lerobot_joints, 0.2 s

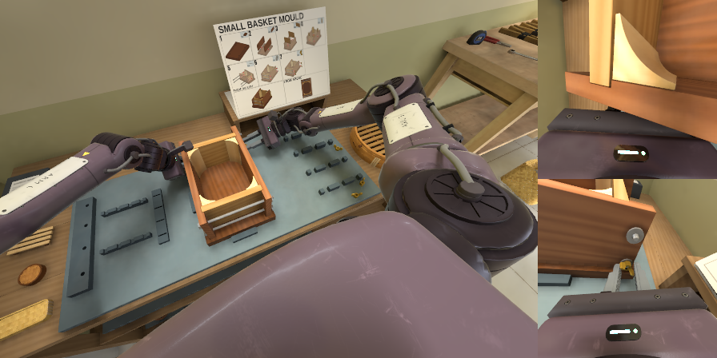R joints 75 54 -123 61 21 52 -122, 608 -281 71, 36 84 -41, 92 -24 31, 23. L joints 80 12 -100 65 -42 -11 -146, 653 -50 70, 43 -34 -84, -85 16 -50, 16. Torso joints 739. Base. Head -35 56. Camera 115 -42 638, 46 -32 -83, -57 -82 0
{"right_j1.pos": 75.5, "right_j2.pos": 54.2, "right_j3.pos": -123.5, "right_j4.pos": 61.4, "right_j5.pos": 20.8, "right_j6.pos": 52.1, "right_j7.pos": -121.9, "right_grip.pos": 21, "left_j1.pos": 80.0, "left_j2.pos": 12.4, "left_j3.pos": -99.8, "left_j4.pos": 65.4, "left_j5.pos": -42.2, "left_j6.pos": -11.3, "left_j7.pos": -146.0, "left_grip.pos": 15, "t1.pos": 739.1, "forward.pos": 0.0, "left.pos": 0.0, "turn_left.pos": 0.0, "pan.pos": -34.8, "tilt.pos": 55.9}

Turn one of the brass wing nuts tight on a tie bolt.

{"right_j1.pos": 72.4, "right_j2.pos": 55.2, "right_j3.pos": -115.9, "right_j4.pos": 61.8, "right_j5.pos": 11.7, "right_j6.pos": 53.2, "right_j7.pos": -102.5, "right_grip.pos": 21, "left_j1.pos": 79.9, "left_j2.pos": 12.2, "left_j3.pos": -99.8, "left_j4.pos": 65.2, "left_j5.pos": -42.1, "left_j6.pos": -11.1, "left_j7.pos": -146.2, "left_grip.pos": 0, "t1.pos": 739.0, "forward.pos": 0.0, "left.pos": 0.0, "turn_left.pos": 0.0, "pan.pos": -34.7, "tilt.pos": 55.9}
